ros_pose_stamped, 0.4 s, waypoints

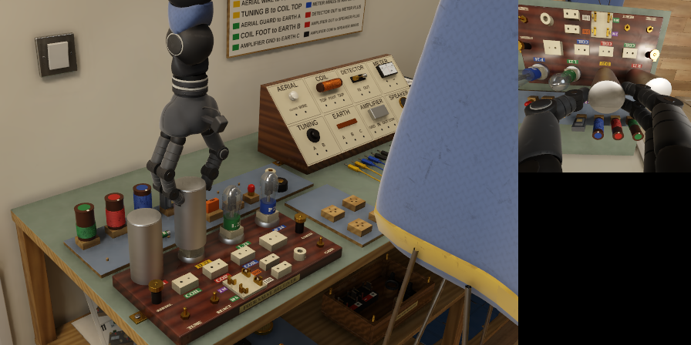R 591 109 175, -1 2 -100, 0 100 2, 48, tips 0 -35 176, 15 36 178, -15 36 178. Base. Camera -166 665 670, 65 -62 -44, -68 -73 4
pose: {position: {x: 0.5914, y: 0.1087, z: 0.1749}, orientation: {x: 0.001, y: -1.000, z: -0.009, w: 0.004}}
gripper: {position: 0.0483}
thumb: {thumb_x: 0.0000, thumb_y: -0.0348, thumb_z: 0.1759}
index: {index_x: 0.0152, index_y: 0.0365, index_z: 0.1779}
middle: {middle_x: -0.0152, middle_y: 0.0356, middle_z: 0.1775}
base: {forward: 0.0000, left: 0.0000, turn_left: 0.000}

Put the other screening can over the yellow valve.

pose: {position: {x: 0.5908, y: 0.1090, z: 0.1671}, orientation: {x: 0.001, y: -1.000, z: -0.007, w: 0.004}}
gripper: {position: 0.0334}
thumb: {thumb_x: 0.0000, thumb_y: 0.0024, thumb_z: 0.1608}
index: {index_x: 0.0152, index_y: 0.0026, index_z: 0.1669}
middle: {middle_x: -0.0152, middle_y: 0.0040, middle_z: 0.1676}
